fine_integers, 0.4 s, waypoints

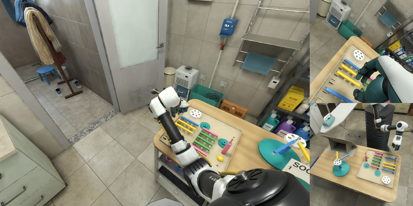R 461 -410 234, -1 0 -100, 36 -93 0, 20, tips 15 30 124, 24 65 126, 6 64 125, -10 40 66, -22 39 60. Base. Head -30 42. Camera 65 -45 790, 64 -37 -67, -50 -87 0
46091,-41036,23390,30891,5678,-118,1991,1455,2955,12402,2376,6453,12552,620,6438,12544,-988,4000,6621,-2161,3906,5966,0,0,0,-5244,7313

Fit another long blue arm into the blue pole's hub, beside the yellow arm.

46106,-41426,7628,30893,5678,-111,2036,1453,2962,12402,2394,6511,12511,622,6432,12546,-989,4000,6563,-2141,3916,5965,2,4,-1,-5237,7315
